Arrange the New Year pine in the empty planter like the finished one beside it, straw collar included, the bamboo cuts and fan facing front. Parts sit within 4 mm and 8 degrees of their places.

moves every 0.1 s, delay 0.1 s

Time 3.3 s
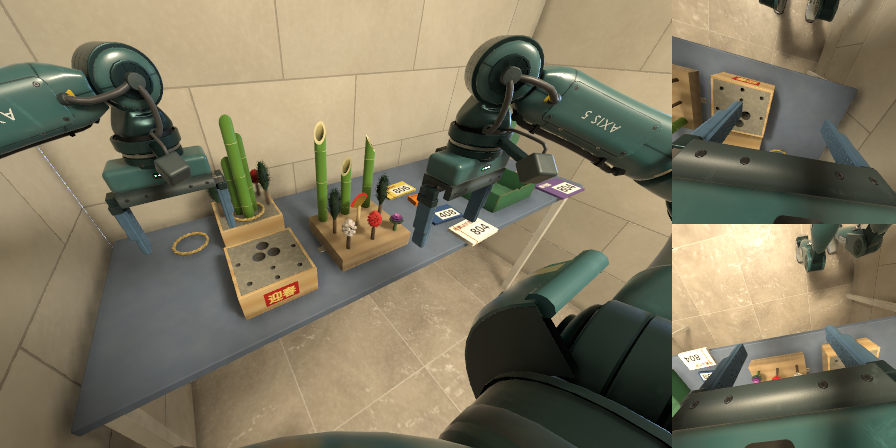C537 R544563329500600500414500450110e609537306 L441565327499600500414499449110e402523265 E469537

hold
B502498497
B508494490
B516487479
B523480469
B529474460
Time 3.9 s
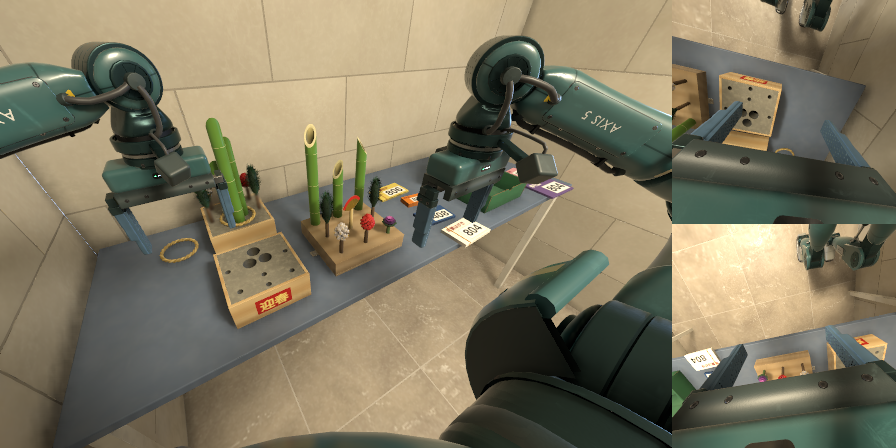C537 R544562329500600500414500450110e608537306 L442564327499600500414500449110e401523262 E469537

B534470453
B538466447
B541464443
B542462442
B542463443
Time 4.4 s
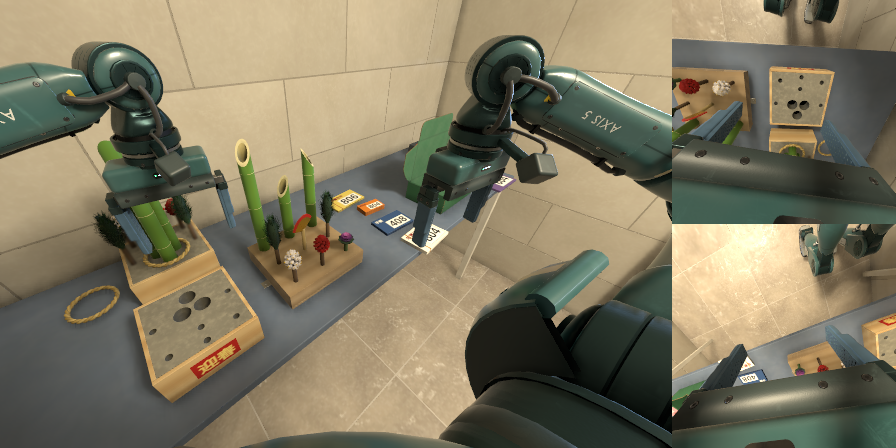C537 R544563329500600500414500450110e607537305 L441565327499600500414499449110e401523259 E469537

B540464445
B536468449
B531472456
B526477464
B520483472
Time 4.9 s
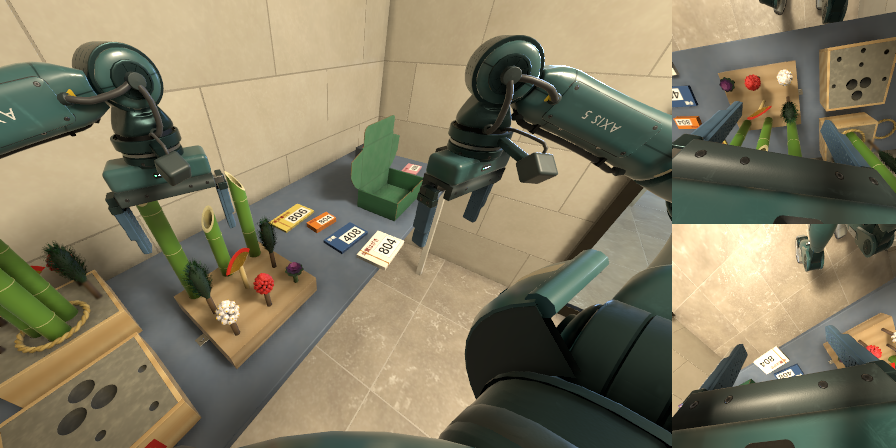C537 R544563329500600500414500450110e608537306 L441565326499600500414499449110e401523261 E469537

B513489482
hold
hold
hold
B501499499 E508501
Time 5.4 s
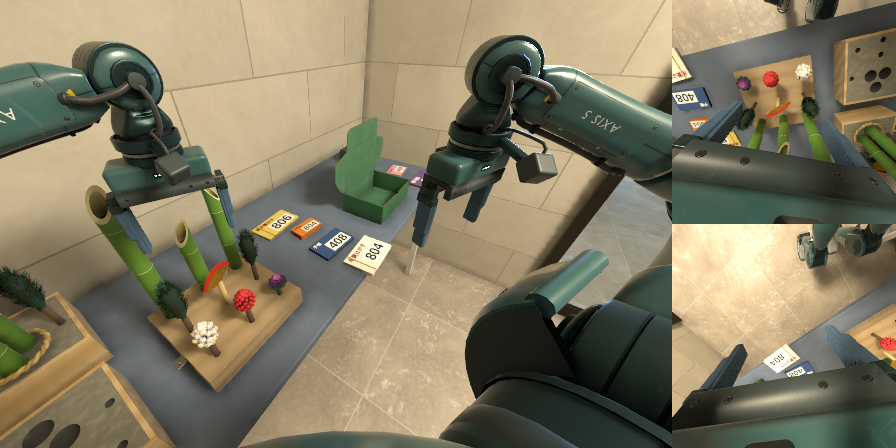C537 R544563329500600500414500450110e609537306 L441564327499600500414499449110e402523265 E469537

E530504
E562508
E595512
E621514
E633516
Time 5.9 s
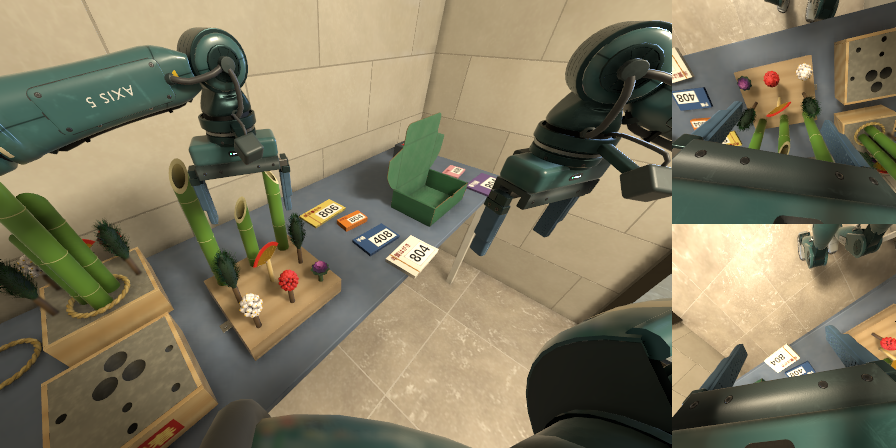C539 R569562313500600500403500475110e626536274 L470564339499600500403499474110e415522290 E485539

E631516
E613514
E583510
hold
hold
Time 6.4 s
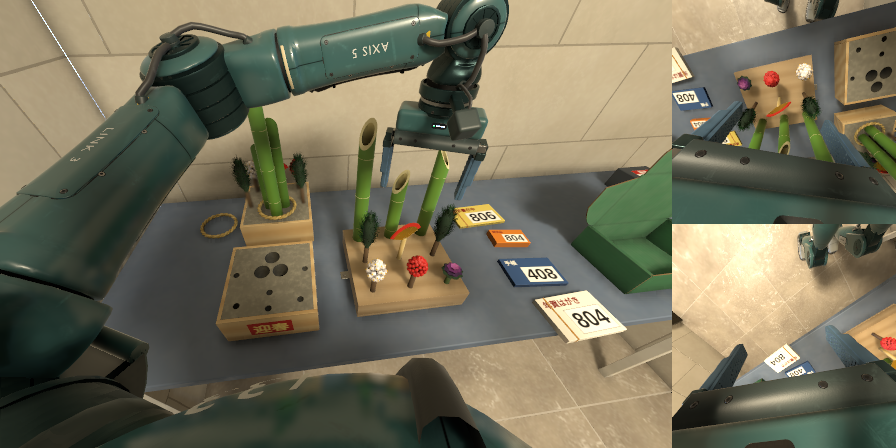C543 R604560259500600500406500534110e629534194 L538562336499600500406499533110e464521327 E520544

hold
hold
hold
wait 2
L490503503500499500489
L478507507501497500480
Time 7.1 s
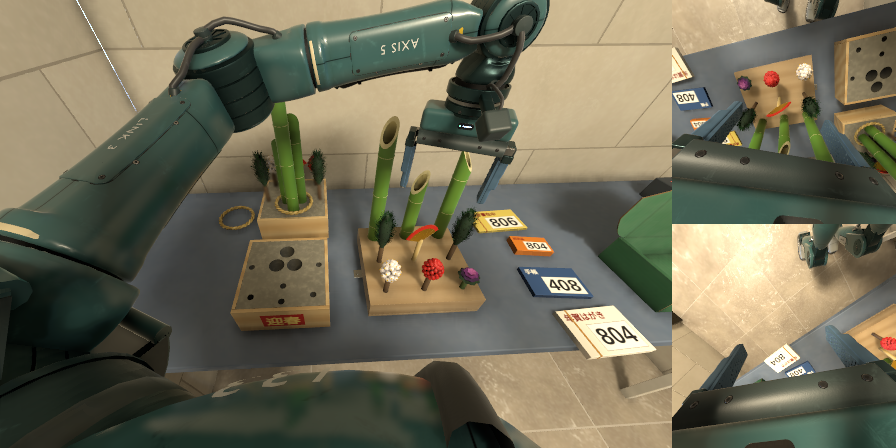C544 R606560254500600500408500539110e627534188 L542562334499600501407499538110e469520329 E522544

L465513512502494500500
L458517514502492501484
L455519516502491501500
L455519517503491500494
L454519517503491500500
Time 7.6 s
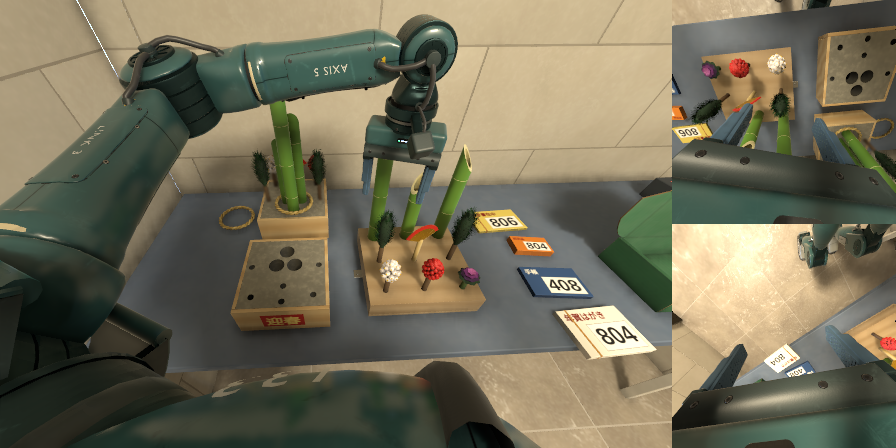C544 R606560254500600500408500539110e627534188 L522570342499600504403498525080e451524333 E522544

L453519517503491501494
L453519517503490501500
L453518516503490501495
L453519516503491501500e460506489
L454519517503491500494
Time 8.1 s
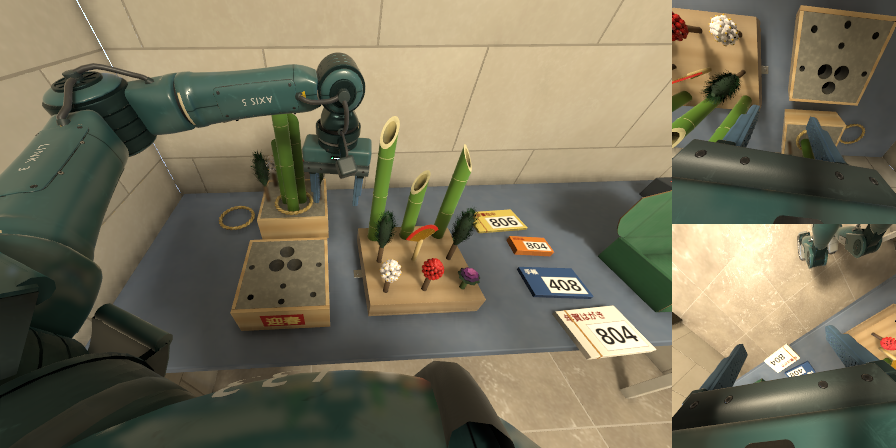C544 R606560254500600500408500539110e627534188 L496581351497599510400496508067e427530331 E522544

L454518517503491500500
L454519516502491501495
L454519516502491501500
L454519516503491501495
L454519517504490501500
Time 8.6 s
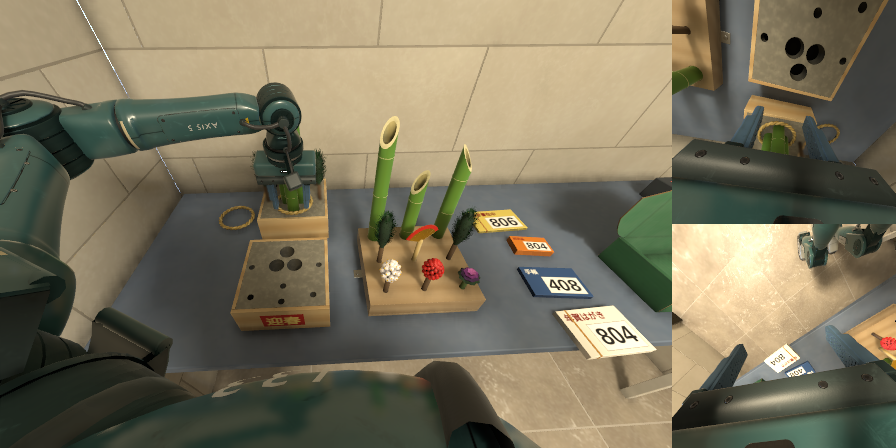C544 R606560254500600500408500539110e627534188 L471591360494599514401496491052e407535323 E522544

L454520517503490500494
L454520518503491500500
L455520518503491501495
L455521519503491501500
L456521520503491500497
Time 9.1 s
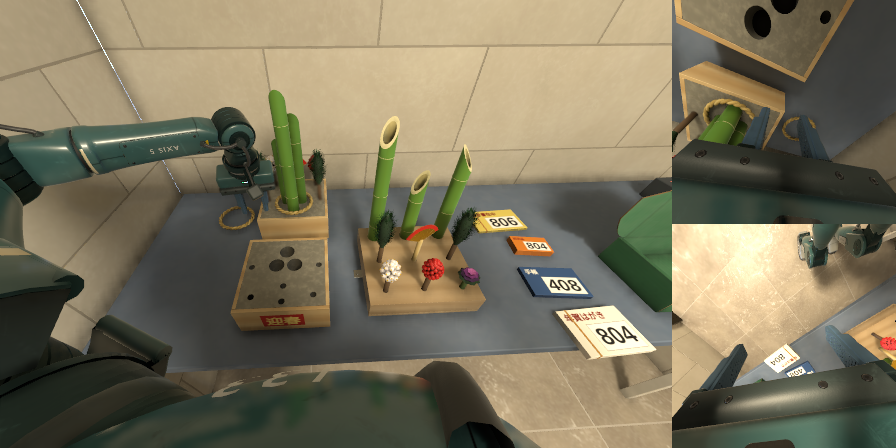C544 R606560254500600500408500539110e627534188 L447602369491598518404496473039e394540313 E522544

L457521521503491500500e491503491
L457521522503490500500e494501494
L458522524504490501500
L460522525504491501500
L462523527503491500500
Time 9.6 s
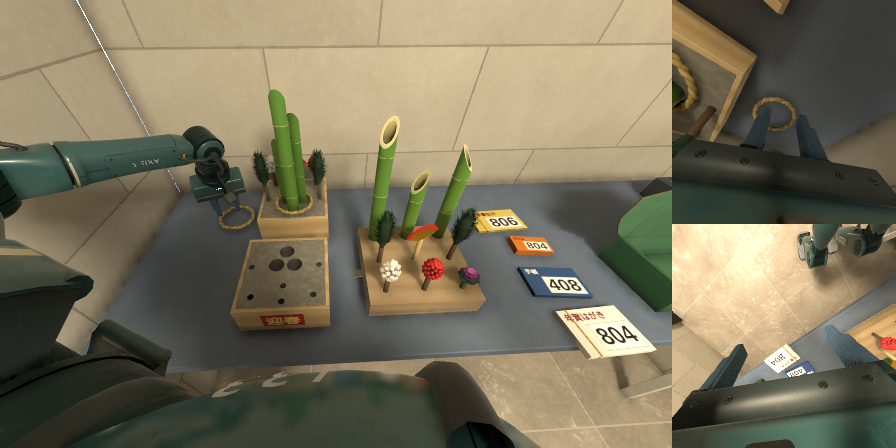C544 R606560254500600500408500539110e627534188 L423613381487597521410497456036e390541309 E522544

L463522529503491500500
L468522528503492500500
L474521525503493501500
L483518519502495501500
L490514512501497500500
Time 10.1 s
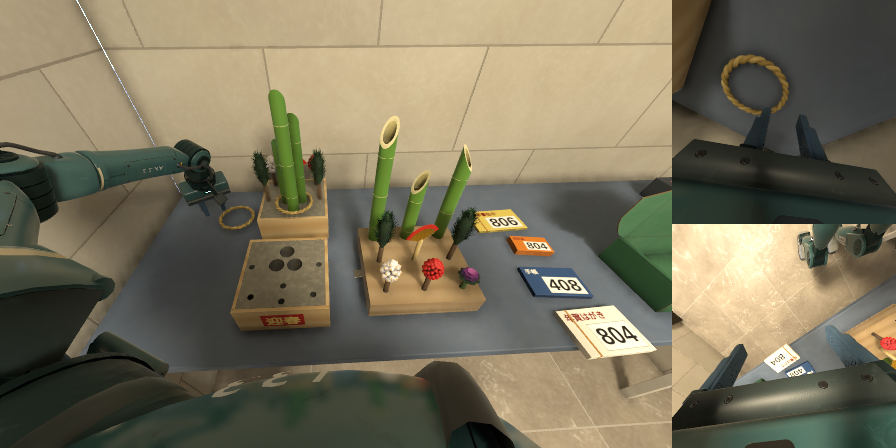C544 R606560254500600500408500539110e627534188 L406625395483596524417499444036e395546313 E522544

L496508505
hold
hold
hold
hold
L503508499500500500497
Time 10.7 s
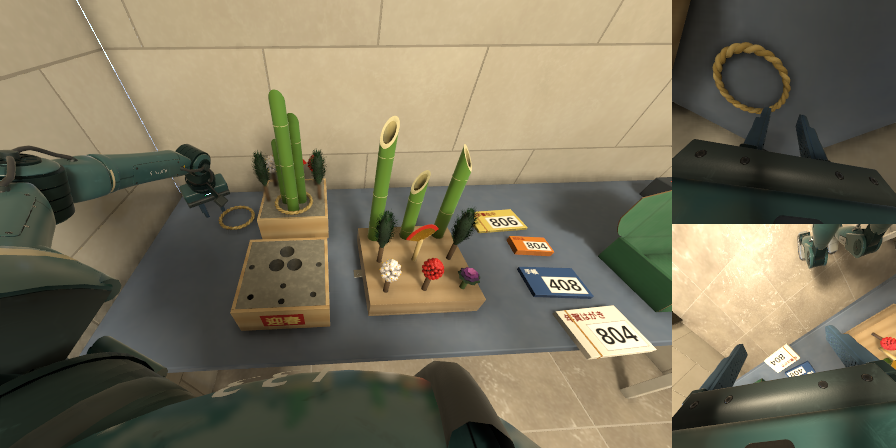C544 R606560254500600500408500539110e627534188 L404628397483596524418500442036e398548316 E522544

L505516498
L504520498500501500497
L501519499
L500517499500500500500
L500514500
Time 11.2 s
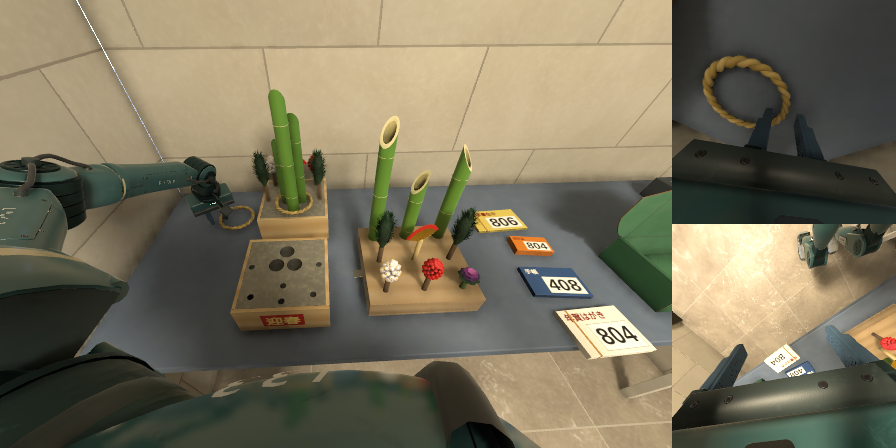C544 R606560254500600500408500539110e627534188 L406636396483596524418500443031e400551317 E522544

L500508500
L500503500
hold
L500500500500500500497
hold
L500500500500500500497
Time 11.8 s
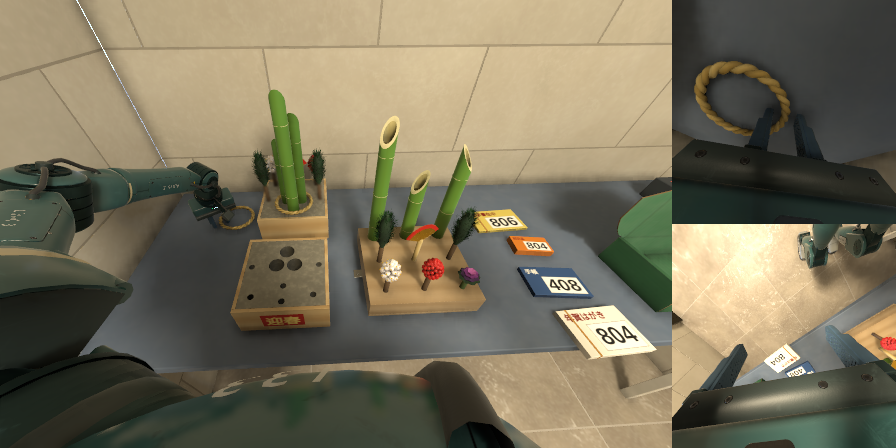C544 R606560254500600500408500539110e627534188 L406639396483596524418500443028e401553317 E522544

hold
L500500500500500500497
hold
L500500500500500500497
hold
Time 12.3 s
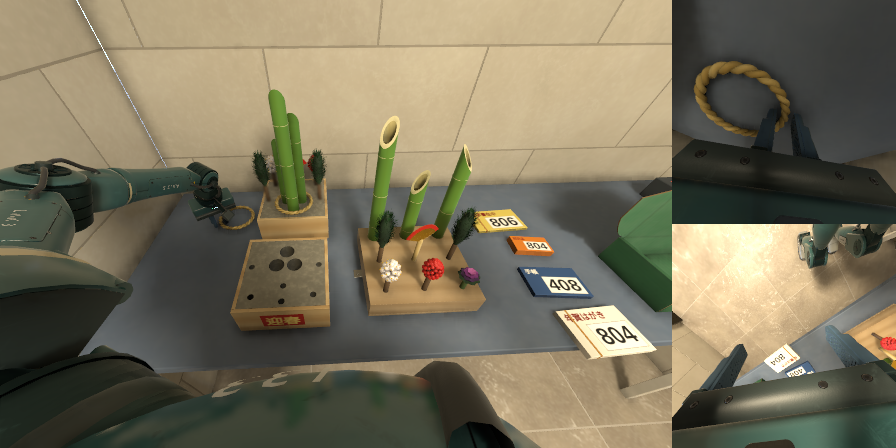C544 R606560254500600500408500539110e627534188 L406639396483596524418500443022e401553317 E522544

L500500500500500500497
hold
L500500500500500500497
hold
L500500500500500500497
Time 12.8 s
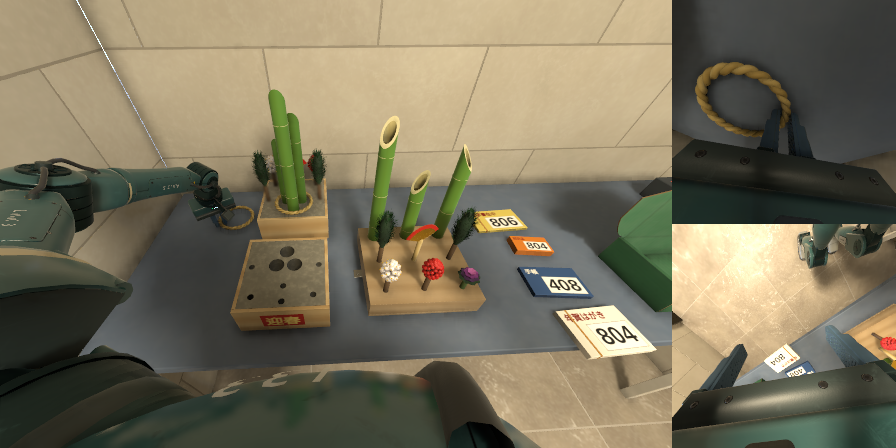C544 R606560254500600500408500539110e627534188 L406639396483596524418500443013e401553317 E522544

hold
L500500500500500500497
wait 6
L499500500
hold
hold
